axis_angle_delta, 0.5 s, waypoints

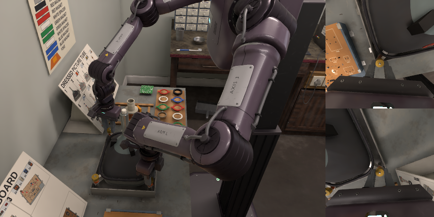R 515 -39 89, 0 -1 -100, 93 -37 0, 24. L 336 223 90, 0 0 -100, -41 -91 0, 24. Base. Camera 322 775 834, -3 -79 -61, -100 3 2

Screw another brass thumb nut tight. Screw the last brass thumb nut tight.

right position: 0.0 0.0 0.0; rotation: 0.00 -0.01 -1.00 58.2; gripper: 1.5
left position: 0.1 -0.1 0.0; rotation: 0.00 -0.01 -1.00 59.9; gripper: 1.5
base: 0.0 0.0 0.0
